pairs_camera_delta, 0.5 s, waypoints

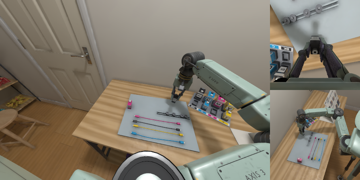R 263 41 582, -1 73 68, -88 -33 35, 23. Base. Head 19 43. Camera 524, 0 -73 -68

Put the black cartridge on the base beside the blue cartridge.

position x=+125 y=+0 z=+17 rotation rx=+0.2 ry=+6.9 rz=+5.7 grip=-8 | base forward=+0 left=+0 turn_left=+0.0
